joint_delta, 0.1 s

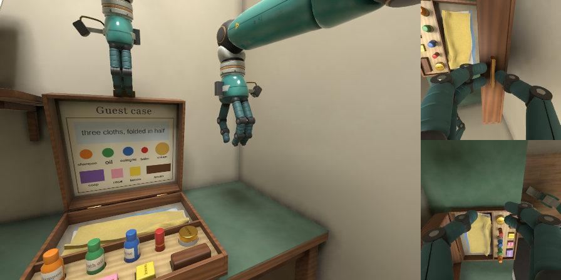R joints 111 20 -75 28 -85 97 6, 626 -56 233, 0 -2 -100, -90 -44 0, 40, tips 0 -29 146, 12 28 147, -12 28 147. L joints 107 44 -53 56 -108 106 53, 641 214 356, 25 10 -96, 89 37 27, 11, tips 0 14 142, 12 -14 144, -12 -14 144. Torso joints 467. Base. Head 0 7. Camera 200 0 279, 99 0 -12, 0 -100 0

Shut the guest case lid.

R498496499494500499497499t500501500i500500500m500499500 L503534451575549480555491t500494498i500505499m500505499 T501 B500500500 E500500
